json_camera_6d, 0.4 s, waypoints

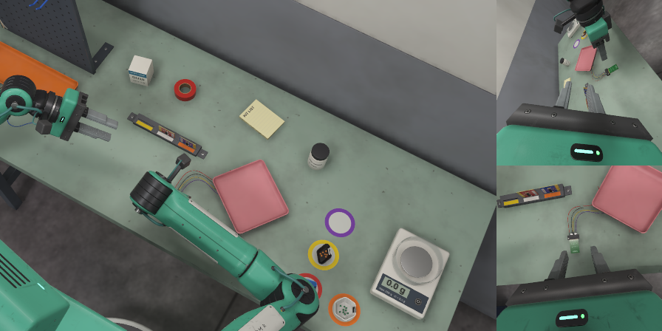R -184 75 1484, 8 9 99, 89 43 -11, 45. L -320 -81 1406, 85 34 40, -52 65 55, 30. Camera 1494, 6 -42 -91
{"right": {"position": [-0.184, 0.075, 1.484], "rotation": [0.440, -0.897, 0.043, 0.894, 0.434, -0.111], "gripper": 0.045}, "left": {"position": [-0.320, -0.081, 1.406], "rotation": [0.079, 0.680, -0.729, -0.520, 0.652, 0.551], "gripper": 0.030}}

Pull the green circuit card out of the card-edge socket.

{"right": {"position": [-0.218, 0.096, 1.520], "rotation": [0.487, -0.869, 0.088, 0.869, 0.471, -0.151], "gripper": 0.045}, "left": {"position": [-0.326, -0.058, 1.432], "rotation": [-0.140, 0.799, -0.584, -0.623, 0.388, 0.680], "gripper": 0.030}}
